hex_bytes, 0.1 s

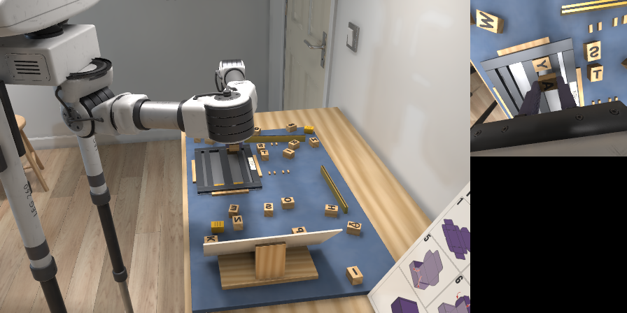R -19 610 1131, 0 100 0, 99 0 10, 29. Base. Camera 677, -1 50 86, 100 3 0

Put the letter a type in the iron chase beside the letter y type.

8047F9829800800800CA6800800800
